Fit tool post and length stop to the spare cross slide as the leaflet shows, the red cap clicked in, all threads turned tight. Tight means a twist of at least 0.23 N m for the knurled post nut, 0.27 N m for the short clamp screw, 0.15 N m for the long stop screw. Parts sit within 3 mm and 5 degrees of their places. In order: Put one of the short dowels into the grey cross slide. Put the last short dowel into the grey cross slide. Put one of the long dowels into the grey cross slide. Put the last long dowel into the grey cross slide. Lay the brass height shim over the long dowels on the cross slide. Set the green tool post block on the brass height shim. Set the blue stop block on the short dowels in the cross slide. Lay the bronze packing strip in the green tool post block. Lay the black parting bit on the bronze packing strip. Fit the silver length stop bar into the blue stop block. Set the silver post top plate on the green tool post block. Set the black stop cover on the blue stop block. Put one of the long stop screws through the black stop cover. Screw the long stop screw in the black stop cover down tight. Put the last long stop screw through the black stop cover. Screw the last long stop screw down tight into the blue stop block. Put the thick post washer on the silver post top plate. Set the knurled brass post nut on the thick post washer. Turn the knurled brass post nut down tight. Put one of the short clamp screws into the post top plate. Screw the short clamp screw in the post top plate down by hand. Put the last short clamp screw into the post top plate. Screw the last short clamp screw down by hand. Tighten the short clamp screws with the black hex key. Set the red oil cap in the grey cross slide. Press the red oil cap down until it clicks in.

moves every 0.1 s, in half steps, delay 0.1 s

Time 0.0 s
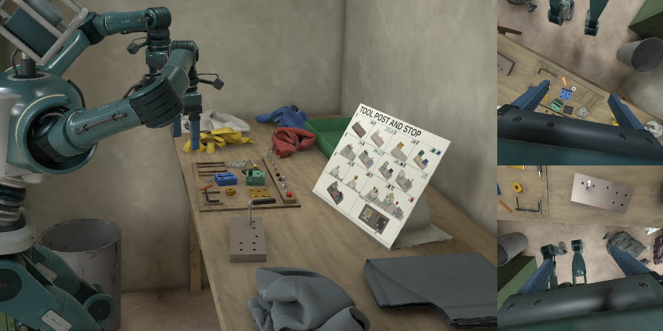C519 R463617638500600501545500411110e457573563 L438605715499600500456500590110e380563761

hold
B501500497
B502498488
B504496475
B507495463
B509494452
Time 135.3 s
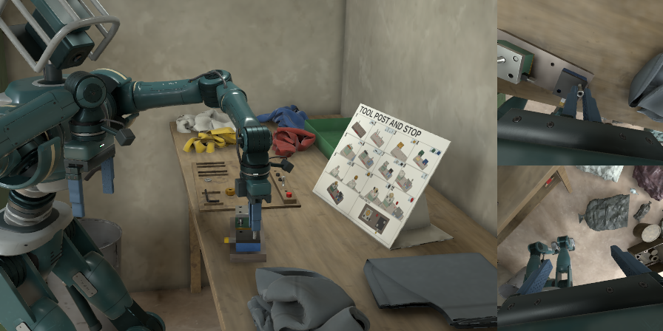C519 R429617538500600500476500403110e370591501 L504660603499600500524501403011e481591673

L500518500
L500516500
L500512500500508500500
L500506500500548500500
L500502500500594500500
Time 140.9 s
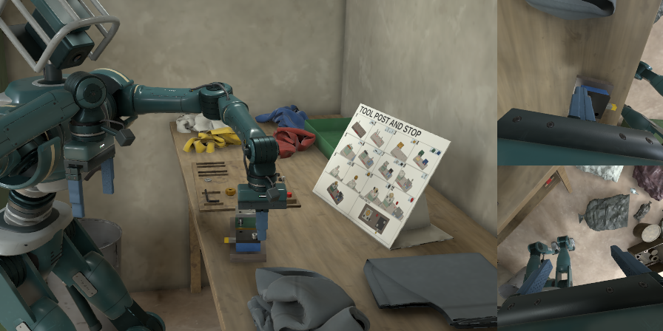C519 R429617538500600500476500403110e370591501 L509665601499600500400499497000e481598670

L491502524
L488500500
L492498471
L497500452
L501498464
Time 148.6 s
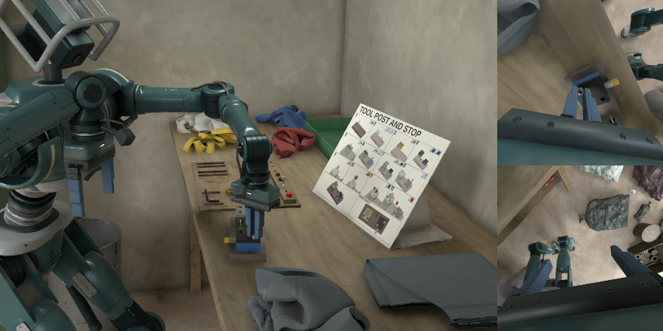C519 R429617538500600500476500403110e370591501 L504665603499600500421499561011e482598674

L498500500500556500500
hold
hold
hold
L500500502500500502512
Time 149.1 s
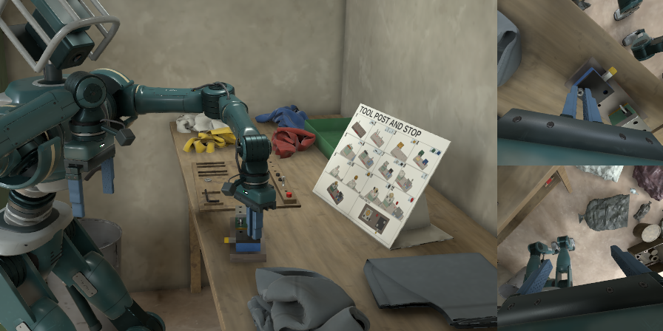C519 R429617538500600500476500403110e370591501 L504665603500600500446500584012e482599674

hold
hold
hold
L500496500
L500488500
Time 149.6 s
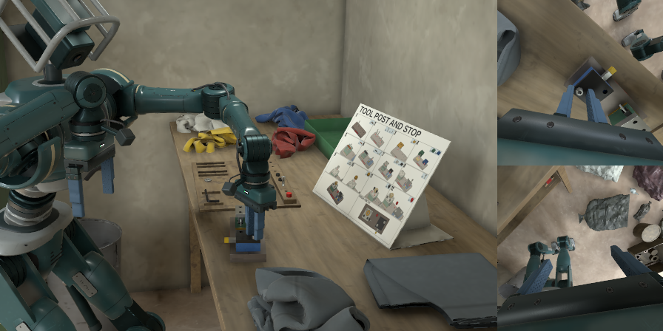C519 R429617538500600500476500403110e370591501 L504665603499600500446499584024e482599674

L503480506
L505474517500496500500
L508476541500488500500
L513480569500482500500
L520486590500478500500
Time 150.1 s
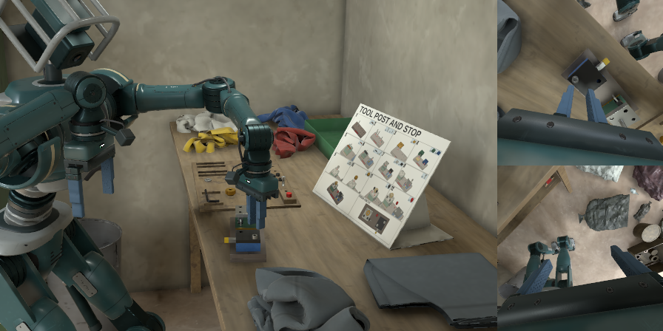C519 R429617538500600500476500403110e370591501 L506660610499600500442499581024e483596679

L522492604502474500500e497484589
L523496610502470500500e492486592
L523498610500470500500e486492593
L525498613500472502500
L523498614502472502500
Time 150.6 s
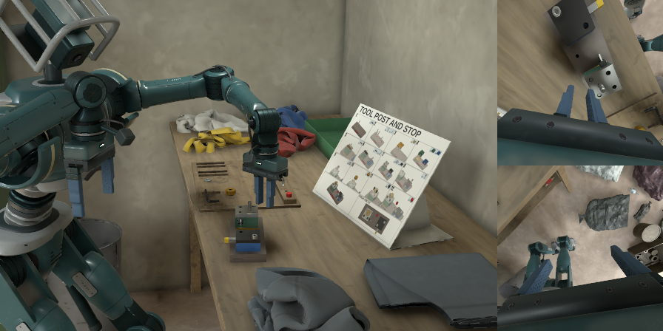C519 R429617538500600500476500403110e370591501 L512658638499600500423500564024e481593703

L523498610502472500500
L523498610500470500500
L523498612500470500500
L525498611502472500500
L525498611502472500500
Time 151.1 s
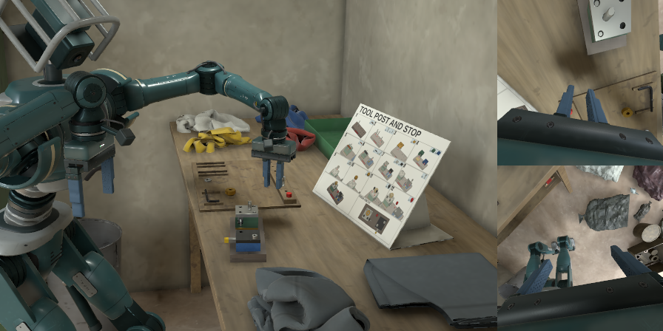C519 R429617538500600500476500403110e370591501 L518657668499600500409499540024e473594725

L523498612502470500500e463496552
L523498612500470500500
L525502611500472500500
L522512602502474502500
L518522588502478500500
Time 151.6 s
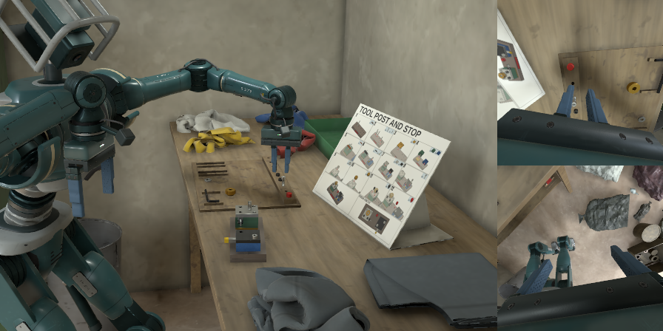C519 R429617538500600500476500403110e370591501 L525657699499600500401499514024e464595739

L514528563502484500500
L507530533500492500500
L503524510500496500500
L500510502
hold
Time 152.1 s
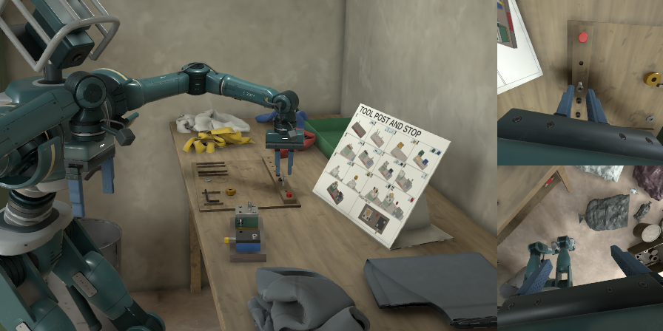C519 R429617538500600500476500403110e370591501 L528664710499600501400498504024e461598742

hold
L500500500
L500506500
L500514500
L500518500500502500500
L502516500
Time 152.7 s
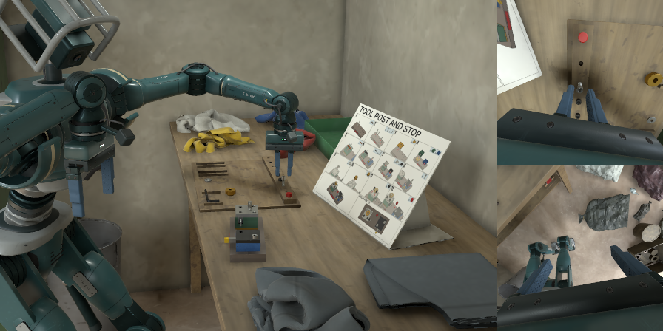C519 R429617538500600500476500403110e370591501 L527665710499600501400499504024e461598742

L502510500
L500504500
hold
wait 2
L500500500500500500476
hold
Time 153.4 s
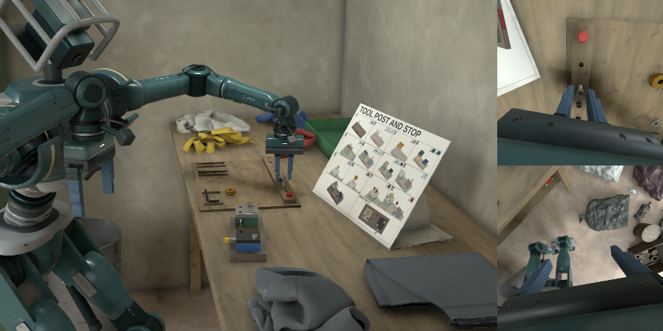C519 R429617538500600500476500403110e370591501 L528668710499600501400499505024e462599742

hold
hold
hold
hold
L500490500
L500474500
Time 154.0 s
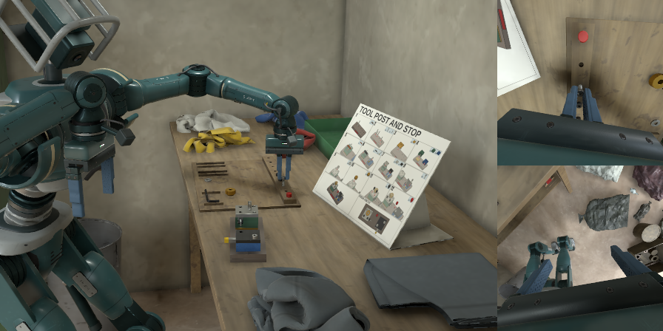C519 R429617538500600500476500403110e370591501 L528668710499600501400499505012e462599742

L500456498
L497444494500498500500
L493434481500492500500
L488428459500486500500e501468494
L480436432500480500500
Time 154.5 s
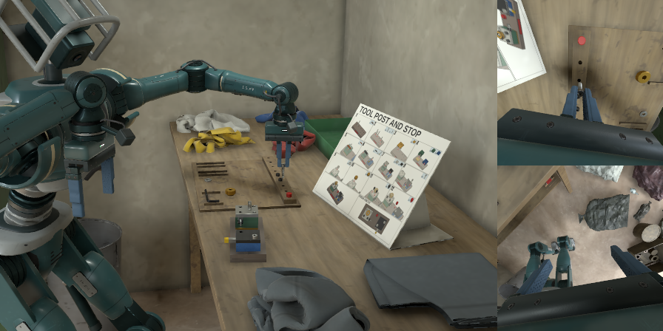C519 R429617538500600500476500403110e370591501 L527655708499600501400499502012e461596743

L472456409500472500500
L468478396500466500500
L465490390500464500500
L465498388500462500500
L465502388498462500500
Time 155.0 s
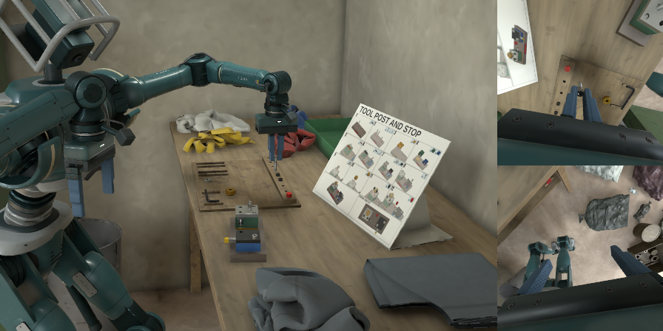C519 R429617538500600500476500403110e370591501 L519645684499600501403499476012e466590736

L464502386498462500500e532480445
L465500388500462500500e533480436
L467498390500464498500e532482430
L465500388500464500500
L465500388498462500500
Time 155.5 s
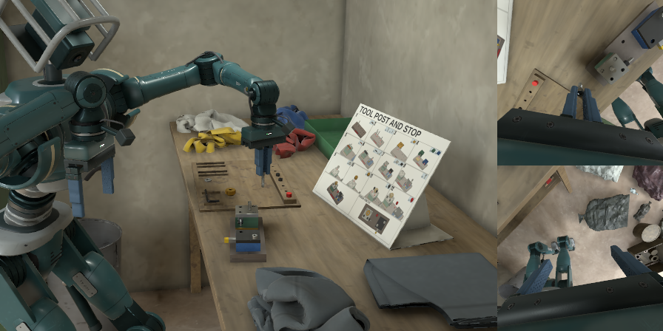C519 R429617538500600500476500403110e370591501 L510645654499600501417500444012e475586720

L465500388498462500500
L465502390500462498500
L465508390500464498500
L469522402498468498500
L476538421498474500500
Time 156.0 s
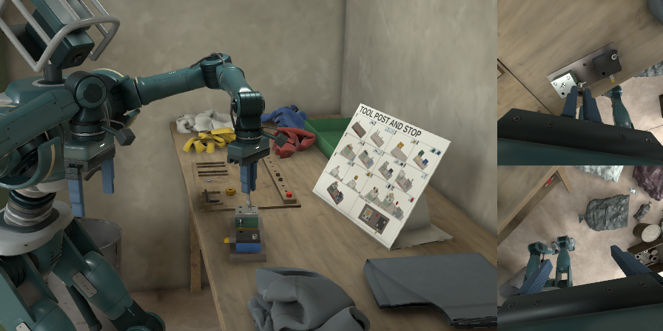C519 R429617538500600500476500403110e370591501 L500646624499600501441501420012e481584696

L486546449500482500500
L494540477
L497526492498498500500
L500512500
hold
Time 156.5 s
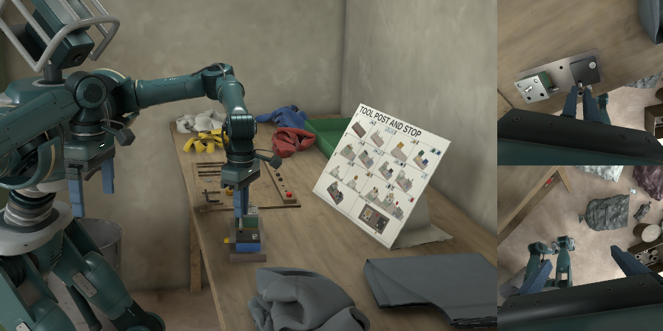C519 R429617538500600500476500403110e370591501 L496656612499600501452500412012e482588684

hold
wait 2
L502502502
L502506502
L500510500
L500510500
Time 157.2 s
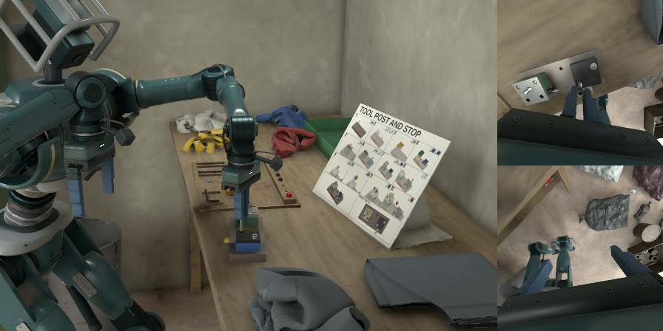C519 R429617538500600500476500403110e370591501 L496657612499600500452500412012e482589685

L500510500
L500510500
L500510500
L500506500
hold
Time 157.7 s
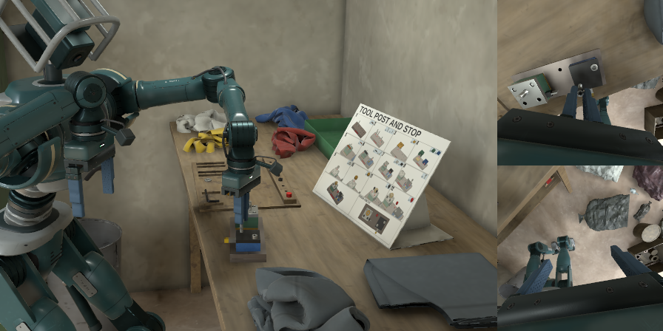C519 R429617538500600500476500403110e370591501 L496660612499600500452500412012e482590685

hold
L500508500
L500516500
L500520500
L500518498
L500514498
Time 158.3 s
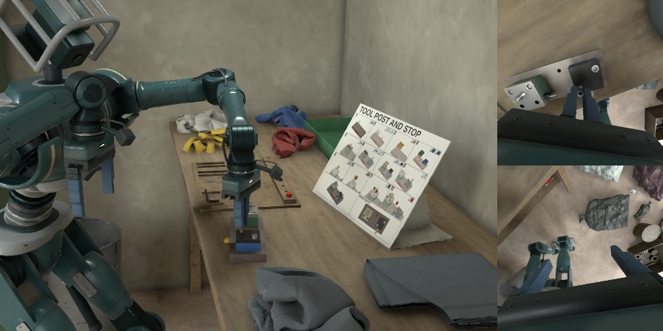C519 R429617538500600500476500403110e370591501 L496662612499600500452500412012e483592684

L500512500500508498500
L500508502500548500500e500498498
L500504500500594500500
L500504500500616500500
L500504502500620500500
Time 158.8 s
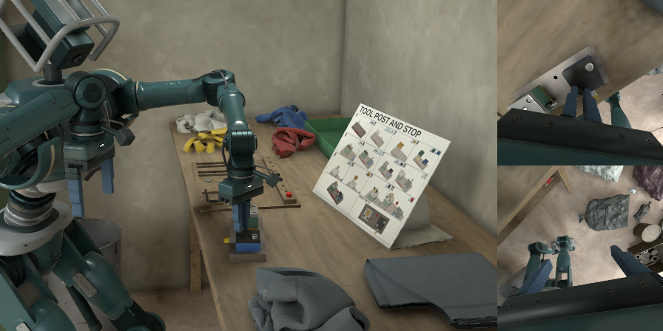C519 R429617538500600500476500403110e370591501 L496665612499600500425500434012e483593684

L500504502500620500500
L500504502500620500500
L500504502502620500500
L500504502502612500500
L500504502500572500500
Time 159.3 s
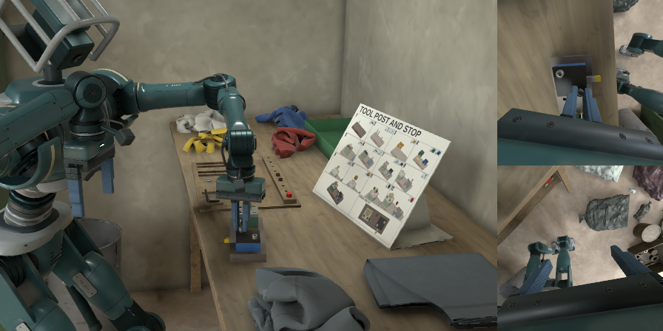C519 R429617538500600500476500403110e370591501 L496665612500600500407500537012e483596685

L500504502500526502500
hold
hold
L500504502500500500510
L500504502500500500507
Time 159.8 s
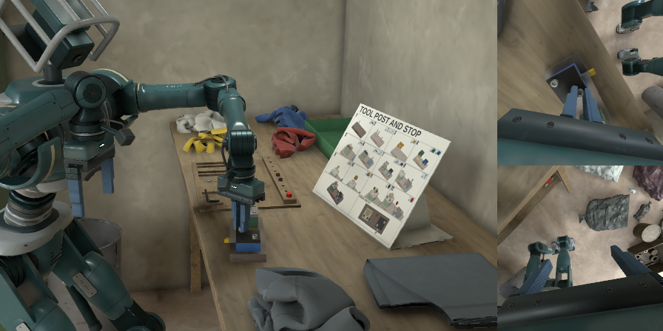C519 R429617538500600500476500403110e370591501 L496665612499600500424499564012e483596685

hold
hold
L500496500
L500486500
L500478500
